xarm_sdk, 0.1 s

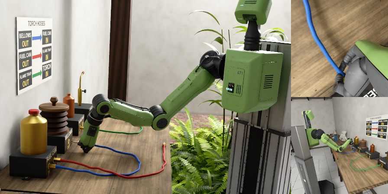R 563 -421 26, -5 -81 -59, 43 51 -74, 0, tips 17 36 106, 18 57 108, 7 45 63, -10 43 56. Base. Camera 1266 889 558, -60 -77 -21, -79 60 6
arm.set_servo_cartesian([563.3, -421.0, 25.6, -128.3, 18.7, 162.4])
arm.set_gripper_position(3)
arm.move_thumb(17.5, 35.5, 106.2)
arm.move_index(18.4, 56.8, 108.2)
arm.move_middle(6.8, 44.9, 62.7)
arm.move_ring(-9.9, 43.1, 55.8)
base.move(0.0, 0.0, 0.0)

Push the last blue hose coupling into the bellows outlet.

arm.set_servo_cartesian([563.4, -422.1, 26.3, -128.6, 18.1, 162.3])
arm.set_gripper_position(0)
arm.move_thumb(18.2, 42.0, 102.9)
arm.move_index(19.5, 50.4, 104.9)
arm.move_ring(-9.9, 42.3, 56.2)
